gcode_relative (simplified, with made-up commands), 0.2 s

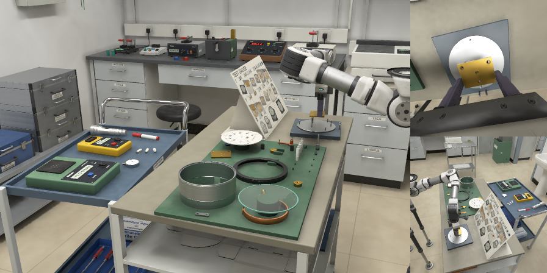R 532 -406 89, -1 -1 -100, 9 -100 1, 71. Base. Camera 341 1399 632, 34 -87 -35, -93 -36 -2

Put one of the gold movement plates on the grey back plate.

G91 G1 X-0.8 Y0.5 Z-1.7 A0.3 B-0.3 C-0.5 S61.8
